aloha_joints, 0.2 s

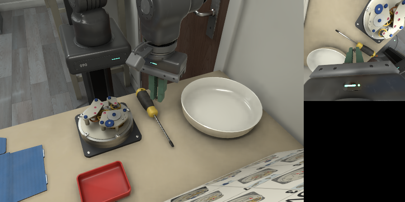R joints -15 39 80 -1 60 63, 582 68 100, 0 -1 -100, -74 -67 1, 9. Torso joints 460. Camera 975 -101 485, -68 27 -69, 36 93 1
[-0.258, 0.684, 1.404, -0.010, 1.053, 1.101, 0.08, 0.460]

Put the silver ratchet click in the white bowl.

[-0.378, 0.695, 1.381, 0.001, 1.064, 1.216, 0.00, 0.460]
